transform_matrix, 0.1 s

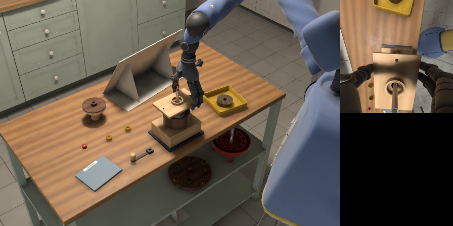R 628 -163 1039, 1 2 -100, -93 38 -1, 110, tips 0 -67 177, 15 65 179, -15 65 179. Camera 24 1093 2122, 36 -67 -64, -87 -49 1
matrix: -0.379 -0.925 0.013 0.628 -0.925 0.379 0.019 -0.163 -0.023 -0.005 -1.000 1.039; gripper: 0.110; thumb: 0.000 -0.067 0.177; index: 0.015 0.065 0.179; middle: -0.015 0.065 0.179

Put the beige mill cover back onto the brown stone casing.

matrix: -0.379 -0.925 0.017 0.627 -0.925 0.379 0.025 -0.163 -0.029 -0.007 -1.000 1.025; gripper: 0.095; thumb: 0.000 -0.040 0.177; index: 0.015 0.045 0.179; middle: -0.015 0.045 0.179
